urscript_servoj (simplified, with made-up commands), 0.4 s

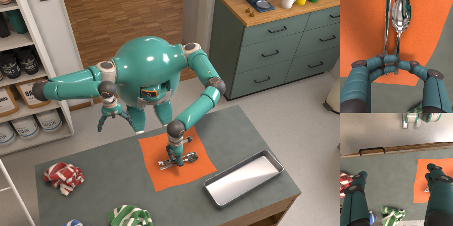R joints 119 95 -63 131 118 -98 -23, 360 -252 1006, 0 0 -100, 0 100 0, 126, tips 0 -75 146, 12 74 147, -12 74 147. L joints 125 30 -82 64 -78 89 69, 572 -30 910, -1 0 -100, 99 14 -1, 2, tips 0 12 129, 12 -7 131, -12 -8 132. Torso joints 384. Base. Camera 1274 -280 2101, -62 20 -76, 32 95 -1
right: servoj([2.0844, 1.6518, -1.1060, 2.2837, 2.0619, -1.7078, -0.4002])
right: rq_move(0)
right: set_thumb([0.000, -0.075, 0.146])
right: set_index([0.012, 0.074, 0.147])
right: set_middle([-0.012, 0.074, 0.147])
left: servoj([2.1749, 0.5172, -1.4338, 1.1248, -1.3640, 1.5588, 1.2093])
left: rq_move(250)
left: set_thumb([0.000, 0.012, 0.129])
left: set_index([0.012, -0.007, 0.131])
left: set_middle([-0.012, -0.008, 0.132])
set_torso([0.384])
set_base([0.000, 0.000, 0.0000])

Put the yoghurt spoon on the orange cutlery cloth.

right: servoj([2.0840, 1.6527, -1.1059, 2.2838, 2.0621, -1.7071, -0.4010])
left: servoj([2.1467, 0.5013, -1.4492, 1.1266, -1.3881, 1.5272, 1.2117])
left: rq_move(255)
left: set_thumb([0.000, 0.007, 0.126])
left: set_index([0.012, -0.004, 0.129])
left: set_middle([-0.012, -0.003, 0.129])
